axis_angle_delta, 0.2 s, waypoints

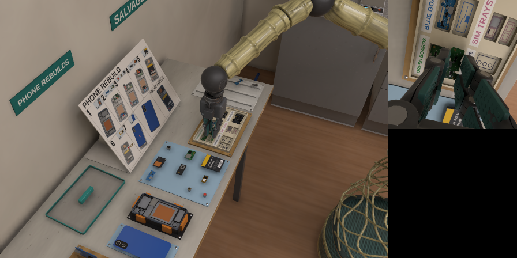R 854 118 904, -1 -1 -100, -98 22 0, 18. Base. Camera 719 1119 1904, 14 -70 -70, -98 -20 0

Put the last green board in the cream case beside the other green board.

position: 0.4 1.1 -1.3; rotation: 0.62 -0.66 0.42 0.6; gripper: 1.4
base: 0.0 0.0 0.0
